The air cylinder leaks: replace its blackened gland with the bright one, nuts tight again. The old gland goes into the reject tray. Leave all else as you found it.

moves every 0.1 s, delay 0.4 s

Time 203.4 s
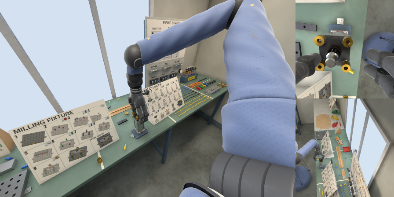C535 R479609364501600501557500418082t500444677i515548678m485548678e579482375

R547499526e555514493
R551498518e555514490
R533499509e535510493
hold
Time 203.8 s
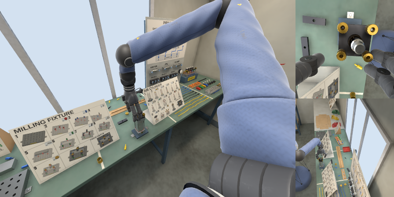C535 R479609374500600499557499418079t500451677i515551678m485555679e581484376

hold
hold
R501488498t500504500i500496500m500496500
R502479498500501500500t500512500i500488500m500488500
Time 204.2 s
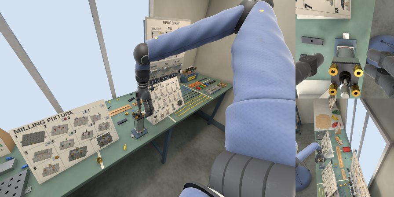C535 R492609379499600500557500418075t500451677i515548678m485548678e594487373

R501478496500506500500t500512500i500488500m500488500
R500484494500512500500t500512500i500488500m500488500
R500491492500516500500t500510498i500493499m500492499e503498497
R500497492500517500500t500504500i500497500m500497500
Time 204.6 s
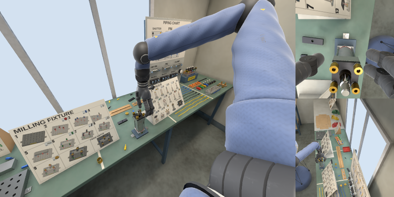C535 R492605379500600500557500418067t500455677i515544678m485544678e596486371

R501499492500517500500t500510497i500492498m500492498
R501499492500518500500t500499500i500499500m500499500
R501498492500518500500
R501498491500517500500i500502501
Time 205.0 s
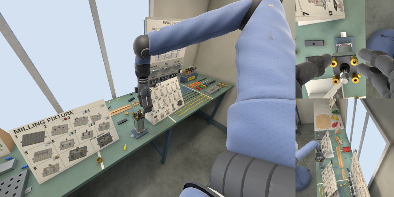C535 R493601377500600500539500408043t500468676i515533678m485532678e597484370

R501498491500517499500t500498501e502500499
R501498491500517499500e501499499
R500498492500516500500e503501499
R500498493500514500500
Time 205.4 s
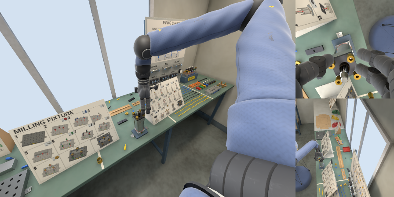C535 R493601374500600500514500401041t500468676i515531678m485531678e598485370

R500499496500508500500
hold
hold
hold
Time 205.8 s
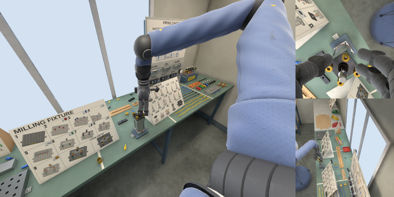C535 R494601371500600500490500400042t500467677i515532678m485531678e598484370

R500504498t500509500i500491500m500492500
R500509498t500512500i500488500m500488500
R500513499t500512500i500488500m500488500
R499512499t500511500i500488500m500488500
R499509498t500503499i500497499m500498499
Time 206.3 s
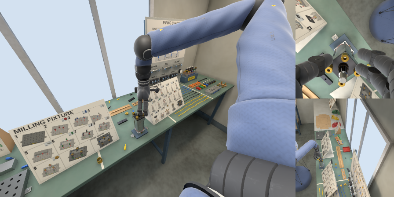C535 R494601371500600500488500401042t500467677i515531678m485531678e598485370

R499506498501499500500t500503500i500497500m500497500
R500503499500493500500t500502499i500498499m500498499
R500500499500485500500t500506498i500495499m500495499e503501499
R500498500500481500500t500509497i500493498m500493498
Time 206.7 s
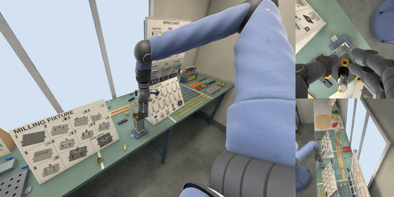C535 R494607371500600500488500401012t500482677i515517678m485517678e597488372

R499498500500481500500t500508497i500494498m500492498
R499498500500481500500m500491497
R500496499500483500500t500506498i500497499
R500490499500489500500e504496496
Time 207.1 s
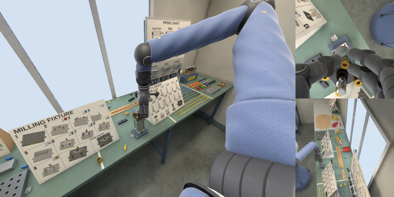C535 R494608371500600500503500400008t500485676i515513677m485516678e596487372

R501485498t500505498i500499500e506494494
R507484500501503500500t500502500i500503501m500493498e514497492
R517488503500508500500t500501500m500494498e523504492
R529495509500512500500i500503501e534512491
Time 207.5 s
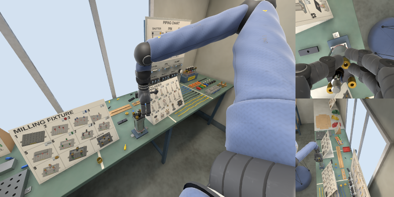C535 R494607372500600500528500404004t500486675i515508676m485516678e597487372

R537503513500516500500e540520491
R537512513500518500500m500495498e537525493
R532519511500519499500t500504498m500494498
R523528507501519499500i500499500m500493498
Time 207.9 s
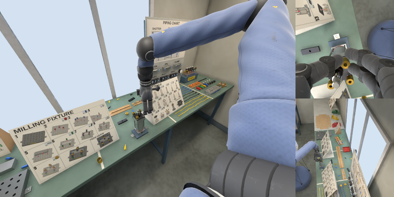C535 R499602373500600500523500403006t500485676i515510676m485516678e606487368

R515537504501519499500t500505498
R511542501501518499500t500506498i500498499m500492497e506526509
R509545500500518500500t500507497i500497499m500491496e505524508
R508546500501517500500m500490496
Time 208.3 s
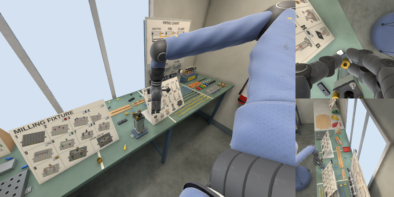C535 R513609379500600499496499400006t500485676i515511677m485516678e618498366

R507547500501515500500t500507497
R505546500501510500500
R502542499500505501500e498525510
R501532498e502524507
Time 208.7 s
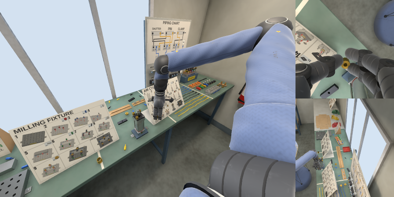C535 R518628380500600499470499405004t500486676i515508676m485516678e619507370

R500521498e505527505
R500511499501500500500e506525504
R499505499t500504499i500502501m500492497e506518502
R499501499t500501500i500504501m500494498e505510500
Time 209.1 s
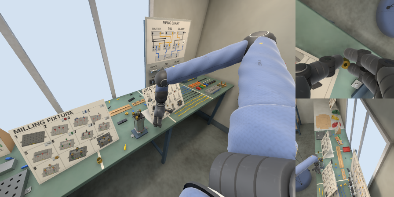C535 R520647380500600499458500409003t500486676i515507676m485516678e617517375

Ri500503501
Rt500503499
Rt500503499
hold
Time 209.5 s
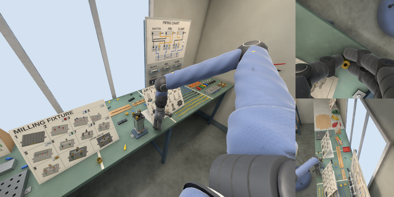C535 R520652380500600500458500409004t500486676i515508676m485516678e618524377

R499499499
R499500499
hold
Rt500504499m500493498
Rt500505498i500499499
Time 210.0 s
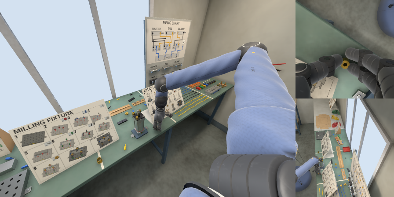C535 R520652380500600500458500409006t500485676i515510677m485516678e619524377

Rt500506498i500498499m500492497
Rt500505499m500494498
R500499498t500501499i500500501m500498499
Rt500499500i500502501m500501500
R500498499t500497500i500504501m500502500
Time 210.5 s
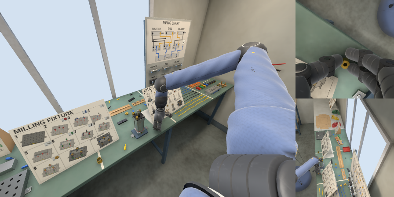C535 R520652380500600500458500409005t500485676i515510676m485515678e619524377

R500496499t500496500i500505500m500504500
R499489499t500495500i500505500m500504500
R499479498t500488500i500514501m500511500
R498464498t500486500i500517501m500512500
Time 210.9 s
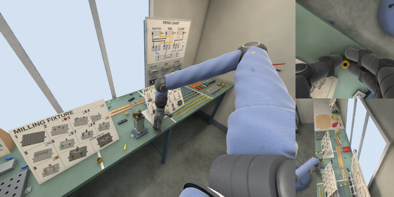C535 R520652380500600500458500409008t500484676i515511677m485517678e619524377

R498451498i500514501e509481488
R495444498e508474487
R493442497e503474488
R491442497e500475490
